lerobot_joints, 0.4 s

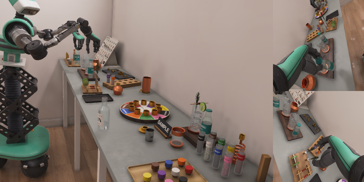R joints 57 66 -19 96 87 -87 -16, 519 -361 270, 1 0 -100, 82 58 1, 52, tips 15 13 124, 24 80 125, 6 80 125, -10 40 66, -22 39 59. L joints 74 46 -52 111 82 -77 0, 481 75 218, -1 0 -100, -52 86 0, 16, tips 15 -30 124, 24 -62 126, 6 -60 125, -10 -43 56, -22 -42 51. Torso joints 238. Base. Camera 177 -2134 568, 35 89 -30, 94 -34 7
{"right_j1.pos": 57.0, "right_j2.pos": 65.5, "right_j3.pos": -19.3, "right_j4.pos": 95.8, "right_j5.pos": 86.7, "right_j6.pos": -87.3, "right_j7.pos": -16.1, "right_grip.pos": 54, "right_thumb_x.pos": 14.6, "right_thumb_y.pos": 13.1, "right_thumb_z.pos": 124.4, "right_index_x.pos": 23.6, "right_index_y.pos": 80.3, "right_index_z.pos": 125.2, "right_middle_x.pos": 6.3, "right_middle_y.pos": 80.4, "right_middle_z.pos": 125.2, "right_ring_x.pos": -9.8, "right_ring_y.pos": 40.2, "right_ring_z.pos": 65.8, "right_little_x.pos": -21.6, "right_little_y.pos": 38.9, "right_little_z.pos": 59.3, "left_j1.pos": 73.6, "left_j2.pos": 45.6, "left_j3.pos": -52.2, "left_j4.pos": 111.1, "left_j5.pos": 81.8, "left_j6.pos": -77.4, "left_j7.pos": -0.5, "left_grip.pos": 17, "left_thumb_x.pos": 14.8, "left_thumb_y.pos": -29.6, "left_thumb_z.pos": 123.7, "left_index_x.pos": 24.5, "left_index_y.pos": -62.0, "left_index_z.pos": 125.6, "left_middle_x.pos": 6.2, "left_middle_y.pos": -59.6, "left_middle_z.pos": 124.7, "left_ring_x.pos": -10.1, "left_ring_y.pos": -43.0, "left_ring_z.pos": 55.9, "left_little_x.pos": -21.8, "left_little_y.pos": -41.5, "left_little_z.pos": 51.2, "t1.pos": 237.8, "forward.pos": 0.0, "left.pos": 0.0, "turn_left.pos": 0.0}

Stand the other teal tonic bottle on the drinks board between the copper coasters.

{"right_j1.pos": 56.9, "right_j2.pos": 65.6, "right_j3.pos": -19.3, "right_j4.pos": 95.9, "right_j5.pos": 86.7, "right_j6.pos": -87.2, "right_j7.pos": -16.1, "right_grip.pos": 55, "right_thumb_x.pos": 14.7, "right_thumb_y.pos": 13.0, "right_thumb_z.pos": 124.4, "right_index_x.pos": 23.6, "right_index_y.pos": 80.5, "right_index_z.pos": 125.2, "right_middle_x.pos": 6.3, "right_middle_y.pos": 80.5, "right_middle_z.pos": 125.1, "right_ring_x.pos": -9.8, "right_ring_y.pos": 40.9, "right_ring_z.pos": 65.9, "right_little_x.pos": -21.4, "right_little_y.pos": 38.9, "right_little_z.pos": 59.4, "left_j1.pos": 76.9, "left_j2.pos": 32.2, "left_j3.pos": -56.5, "left_j4.pos": 95.9, "left_j5.pos": 76.2, "left_j6.pos": -75.6, "left_j7.pos": -2.7, "left_grip.pos": 1, "left_thumb_x.pos": 16.5, "left_thumb_y.pos": -48.5, "left_thumb_z.pos": 117.1, "left_index_x.pos": 22.2, "left_index_y.pos": -50.5, "left_index_z.pos": 121.6, "left_middle_x.pos": 5.9, "left_middle_y.pos": -51.6, "left_middle_z.pos": 120.7, "left_ring_x.pos": -10.2, "left_ring_y.pos": -43.5, "left_ring_z.pos": 55.6, "left_little_x.pos": -21.4, "left_little_y.pos": -41.5, "left_little_z.pos": 51.2, "t1.pos": 237.8, "forward.pos": 0.0, "left.pos": 0.0, "turn_left.pos": 0.0}
